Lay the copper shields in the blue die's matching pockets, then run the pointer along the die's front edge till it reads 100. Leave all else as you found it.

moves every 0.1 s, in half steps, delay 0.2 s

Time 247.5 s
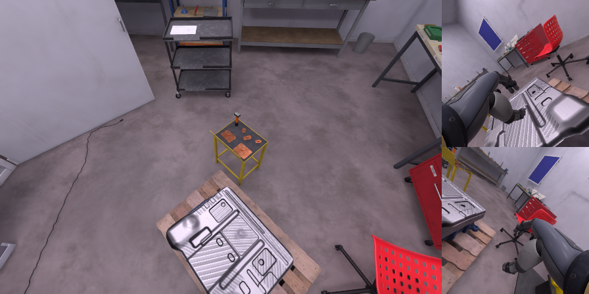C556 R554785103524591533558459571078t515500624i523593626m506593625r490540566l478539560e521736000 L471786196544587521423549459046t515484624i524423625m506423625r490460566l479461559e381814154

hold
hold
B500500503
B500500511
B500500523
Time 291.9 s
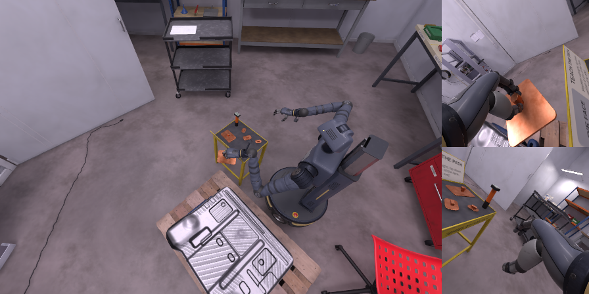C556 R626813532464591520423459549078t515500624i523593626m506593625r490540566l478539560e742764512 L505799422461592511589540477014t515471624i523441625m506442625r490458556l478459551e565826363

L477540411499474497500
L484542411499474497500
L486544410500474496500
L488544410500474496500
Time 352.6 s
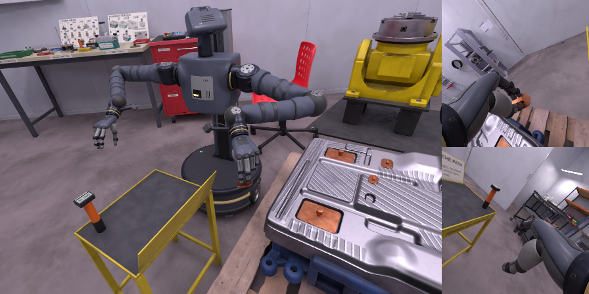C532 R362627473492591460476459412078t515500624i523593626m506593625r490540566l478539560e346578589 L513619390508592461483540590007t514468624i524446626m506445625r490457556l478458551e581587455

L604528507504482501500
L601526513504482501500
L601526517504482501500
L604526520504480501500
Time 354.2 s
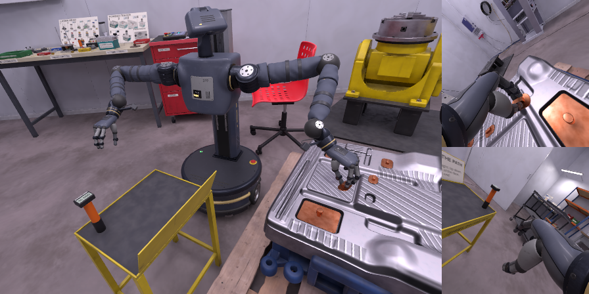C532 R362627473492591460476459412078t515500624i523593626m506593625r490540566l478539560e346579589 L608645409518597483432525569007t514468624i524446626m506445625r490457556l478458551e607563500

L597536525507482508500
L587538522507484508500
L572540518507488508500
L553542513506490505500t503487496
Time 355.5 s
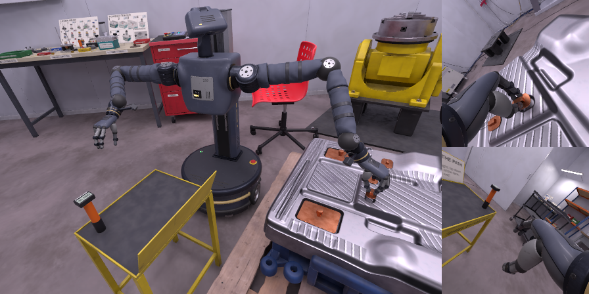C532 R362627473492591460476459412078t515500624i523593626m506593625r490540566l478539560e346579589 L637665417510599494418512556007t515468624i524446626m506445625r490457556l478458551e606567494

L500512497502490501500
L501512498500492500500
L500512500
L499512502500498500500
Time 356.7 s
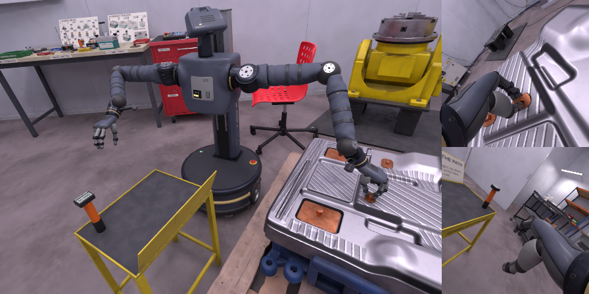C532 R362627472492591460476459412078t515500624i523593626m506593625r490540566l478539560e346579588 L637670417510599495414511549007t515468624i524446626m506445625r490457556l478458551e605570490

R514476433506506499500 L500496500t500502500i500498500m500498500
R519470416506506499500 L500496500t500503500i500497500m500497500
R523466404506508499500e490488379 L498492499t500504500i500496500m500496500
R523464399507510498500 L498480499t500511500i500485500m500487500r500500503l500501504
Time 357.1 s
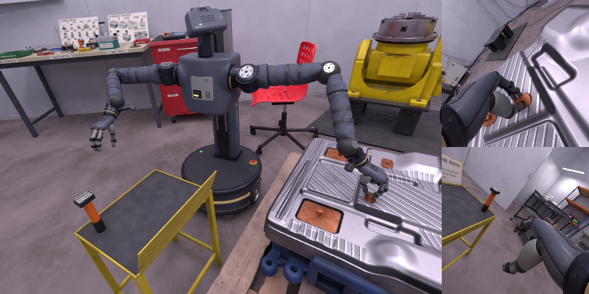C532 R364623462492592462474461412078t515500624i523593626m506593625r490540566l478539560e343579576 L637669417510599495414511549011t515470625i524445626m506443625r490457556l478458551e605570491

R523462399508510499500 L498468499t500513500i499485500m500484500r500501504l500501503
R524464400508508499500 L483452502497506498500t500508500i499485499m500486500r500502507l501502506e507480533
R523464399507508498500 L462442503496514495500r500501504l500500503e509476545
R521462400507510498500 L432450503495522491500r500499504l500500503
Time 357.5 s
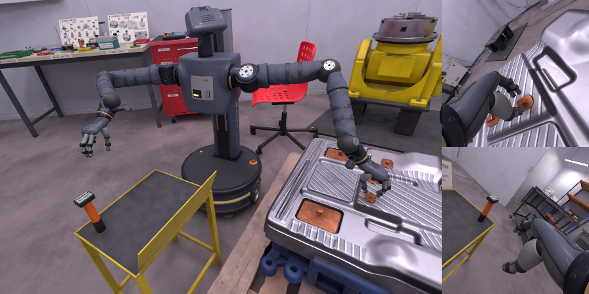C532 R369616440491594468468467411078t515500624i523593626m506593625r490540566l478539560e343576549 L637665416510599495414511549031t515479625i524433626m506432625r490458558l478459553e606568493

R523464399508510499500 L408464505493530489500t500499500r500500502l500500502
R522466396508510499500e558476396 L397476506492534491500r500500502
R521468398507510498500e567474400 L392486505492534494500
R521472398507510498500e580478400 L391494504494534495500r500501501l501500501
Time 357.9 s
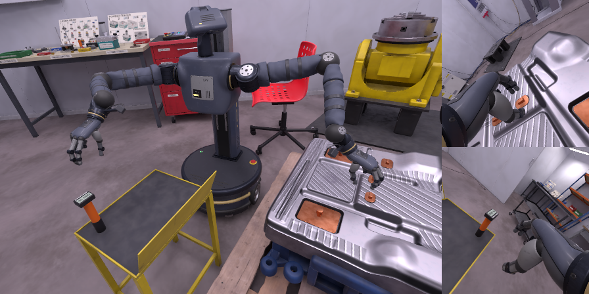C532 R375608418491596475461474412078t515500624i523593626m506593625r490540566l478539560e352571524 L623654417515598489424519562042t515482625i523425625m506425625r490458564l478460557e607562501

R521478398507512498500e593484403 L392496505494534495500r500501501
R519492403507510498500 L392496505494534498500
R515506418506508499500 L392498505496536499500r500500501l500501501
R510528445503506500500 L392498505496534499500
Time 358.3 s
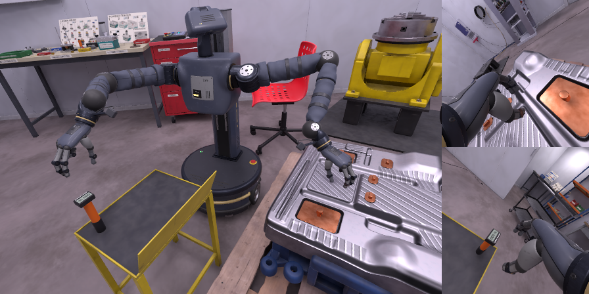C532 R380602395492598483454481413078t515500624i523593626m506593625r490540566l478539560e370566502 L599652418516596479444527578041t515481625i523425625m506425625r490460565l479460559e607562504

R504540468500504500500 L391498507496534499500
R497538485 L391498507497534500500
R496528495 L392498505497534500500
R498514499 L395496505497534500500
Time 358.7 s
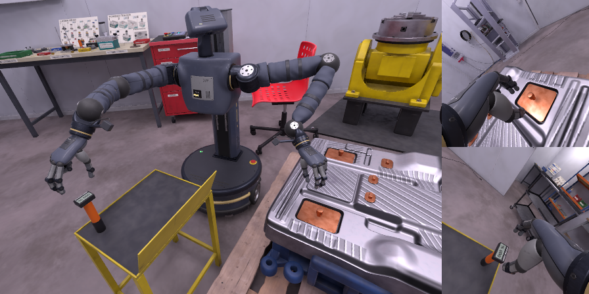C532 R383608382493599487450485415078t515500624i523593626m506593625r490540566l478539560e388570489 L571651419510595471469531590041t515481625i523425625m506425625r490460566l479461560e607565498

L394496506497532500500
R499500502 L393496508497530500500
L397494509497530500500
L406494511500526500500
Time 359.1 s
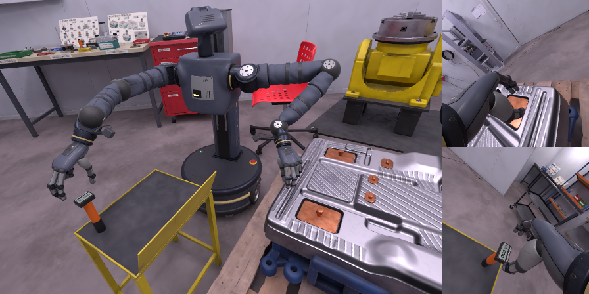C532 R383610382492599487450484415078t515500624i523593626m506593625r490540566l478539560e387571489 L547650420503594467493533594041t515481625i523425625m506425625r490460566l479461560e605571489

L415492512500522500500
L429494511499516502500
L443494509499510502500
L461496508500506500500
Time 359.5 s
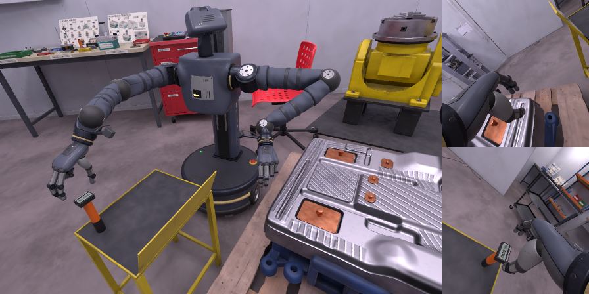C532 R383610382492599487450484415078t515500624i523593626m506593625r490540566l478539560e387571489 L529649422497594467509533594041t515481625i523425625m506425625r490460566l479461560e602576482

L474496505500504500500
L486498502
hold
hold
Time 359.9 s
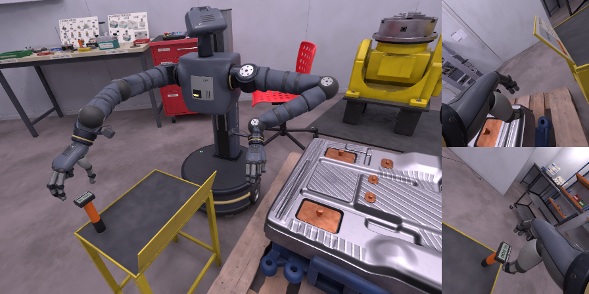C532 R383610382492599487450484415078t515500624i523593626m506593625r490540566l478539560e387571489 L519648423495594467514534593041t515481625i523425625m506425625r490460566l479461560e599581476

R500518500t500505500i500496500m500496500
R499534502t500506500m500495500
R499542502t500506500i500496500
R499540502t500506500i500496500m500495500 L499498502
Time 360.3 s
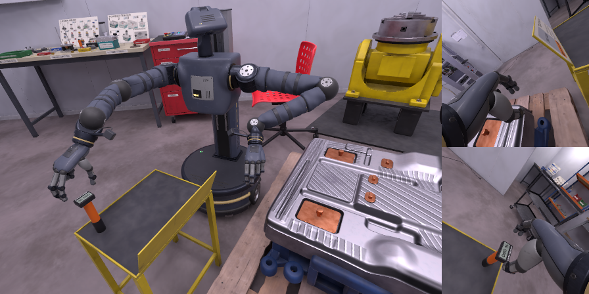C532 R383613382492599487450485415074t515503624i523591625m506591625r490540566l478539560e387572489 L519648423495594467514534593041t515481625i523425625m506425625r490460566l479461560e599581476

R499532502t500505500i500495500m500495500
R500520500t500505500m500495500
R500510500t500505500i500495500m500495500 L500500500
Rt500504500i500495500m500495500
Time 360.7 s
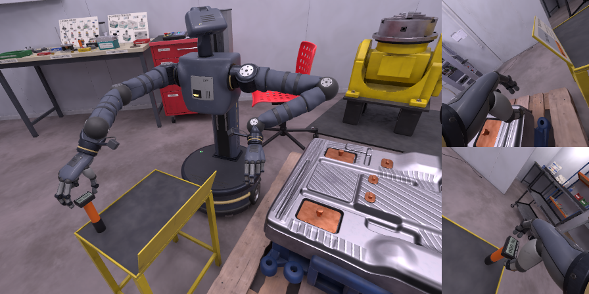C532 R383621382492599487450485415061t515509624i523586625m506585625r490540566l478539560e386577490 L518648423495594467514534593041t515481625i523425625m506425625r490460566l479461560e599581476

Rt500504500i500495500m500495500
Rt500504500i500495500m500495500
Rt500499500i500495500m500495500
Ri500495500m501500500
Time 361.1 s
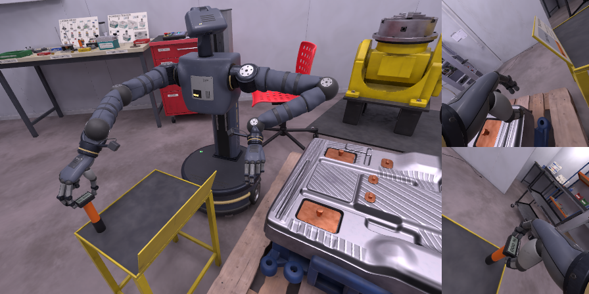C532 R383622382492599487450484415052t515513624i523580625m506579625r490540566l478539560e386577490 L518648423495594467514534593041t515481625i523425625m506425625r490460566l479461560e599581476

Rt500503500i500499500m500499500
Rt500511499i500499499m500498499r500500498l501500498
Rt501517498i500496499m500494498r500500497
Rt501516498i500494499m500493498l501500497
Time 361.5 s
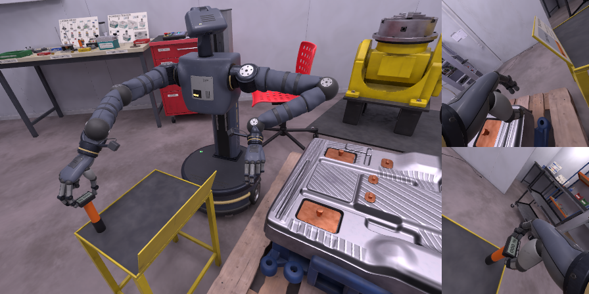C532 R383622382492599487450484415051t515512624i524577626m506578626r490540566l478539560e386577490 L518648423495594467514534593041t515481625i523425625m506425625r490460566l479461560e599581476

R500496500i499492499m500491498r500500497l501500497
R500486500r500500497
R500470500t501515498r500500497l500500498e501480498
R500452500r500500497l500500498e502468501
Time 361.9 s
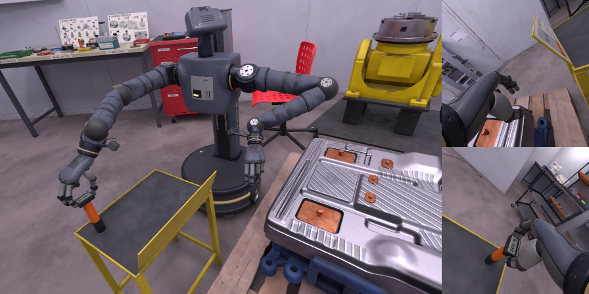C532 R383621382492599487450485415048t515515624i523578625m506577625r490540562l479539556e386577490 L518648423495594467514534593041t515481625i523425625m506425625r490460566l479461560e599581476

R502436501
R505420506r500501497l500501498
R509408515
R515410529r500501498l500501498
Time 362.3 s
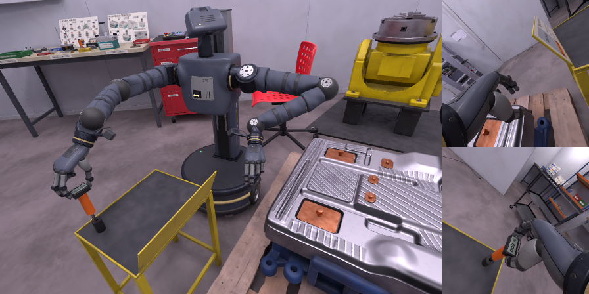C532 R383610382492599487449484415048t515515624i523577625m506577625r490540560l479540554e387572489 L518648423495594467514534593041t515481625i523425625m506425625r490460566l479461560e599581476

R524416541
R529430548r500501498l500501498
R531444552e470462525
R529460548e474466528
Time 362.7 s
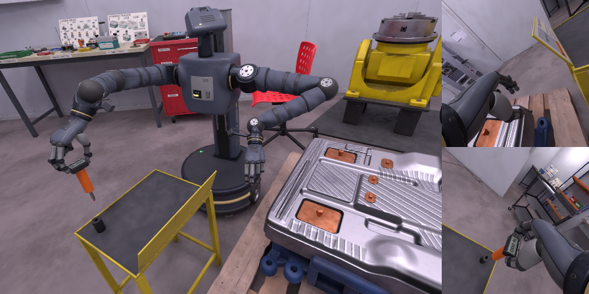C532 R387591389492599486450484415048t515515624i523577625m506577625r490541558l478541552e383562493 L518648423495594467514534593041t515481625i523425625m506425625r490460566l479461560e599581476

R524470541r500502499e480476523
R518478532e486488515
R513484523
R507490513
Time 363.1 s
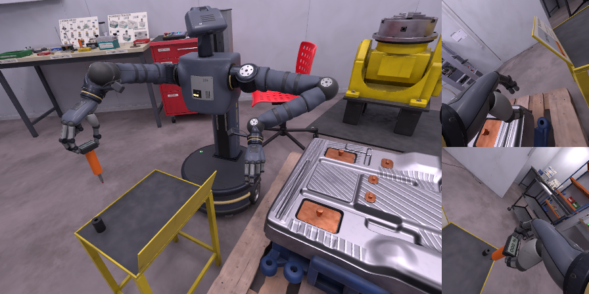C532 R393582399492599486450484415048t515515624i523577625m506577625r490542556l478542551e377555499 L518648423495594467514534593041t515481625i523425625m506425625r490460566l479461560e599581476

hold
hold
hold
B500500502
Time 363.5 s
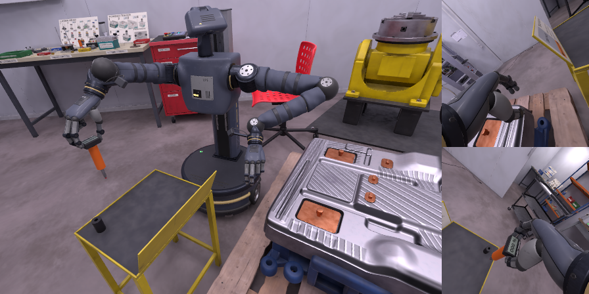C532 R394581401492599486449484415048t515515624i523577625m506577625r490543556l478542551e375554500 L518648423495594467514534593041t515481625i523425625m506425625r490460566l479461560e599581476

B498500507
B497500514
B495500521
R503498500 B493500529
L502500501 B492500536
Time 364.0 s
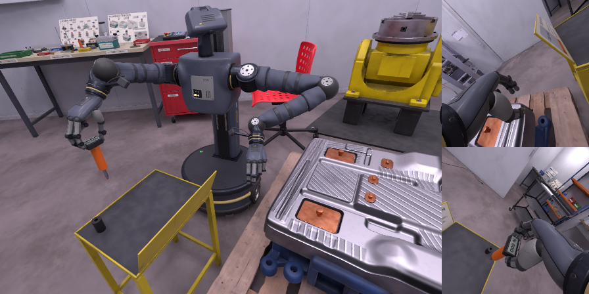C532 R397581400492599486451485414048t515515624i523577625m506577625r490543556l478542551e377554499 L521648425496594467513534593041t515481625i523425625m506425625r490460566l479461560e601581479

R503498500 B490500542
L502500501 B488500548
R502498501 L502498501 B487499554
B486499560
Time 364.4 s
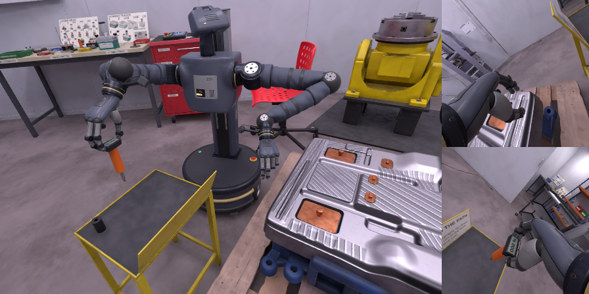C532 R415581395494599486460485410048t515515624i523577625m506577625r490543556l478542551e385554491 L536648433499594466503534594041t515481625i523425625m506425625r490460566l479461560e609581495

B485499564
R502498501 B484499568
L502500501 B483499573
B482499577
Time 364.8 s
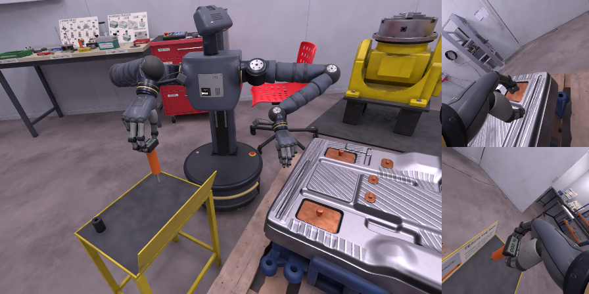C532 R447581391496599485477485404048t515515624i523577625m506577625r490543556l478542551e400554480 L559648450505594467486534593041t515481625i523425625m506425625r490460566l479461560e620581524

B481499580
B481498582
L499498502 B481498584
B480498583
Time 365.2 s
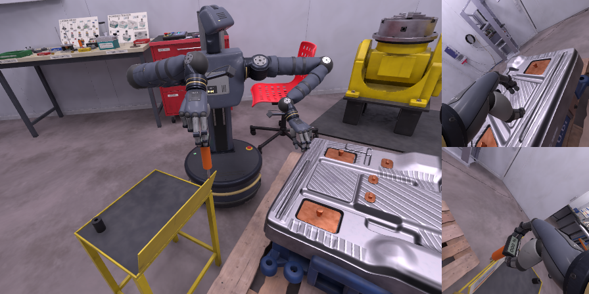C532 R488581395500599485499485401048t515515624i523577625m506577625r490543556l478542551e422554471 L584648477512594469465534588041t515481625i523425625m506425625r490460566l479461560e626580564

B480498583
R499498502 B480498583
B480498582
B481498580
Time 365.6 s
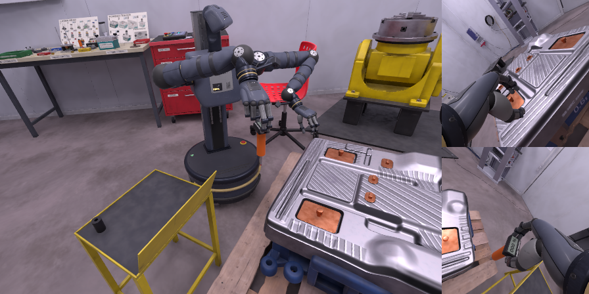C532 R536581413504599485528485405048t515515624i523577625m506577625r490543556l478542551e454554466 L604648519521594473442534574041t515481625i523425625m506425625r490460566l479461560e619580619

B482498577
B482498573
B483498570
Rt500515498 B484499566
